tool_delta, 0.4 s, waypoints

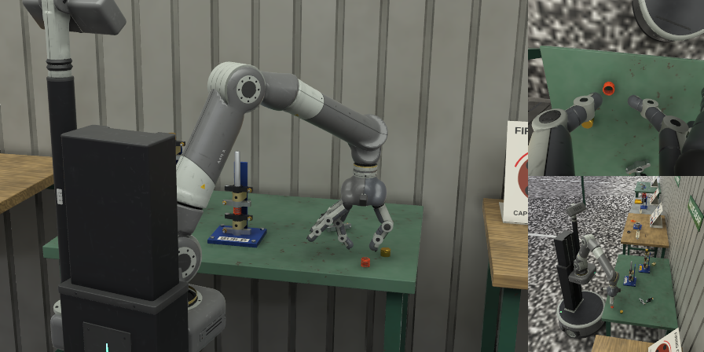R 251 691 1844, -1 100 -1, -98 -1 19, 39, tips 0 -33 176, 30 123 158, 0 29 178, -30 123 158. Base. Camera 757, 0 27 96, 100 -1 0

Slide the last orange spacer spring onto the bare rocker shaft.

R501490505501498499501t500500500i500501499m500502500r500501499 B500500500
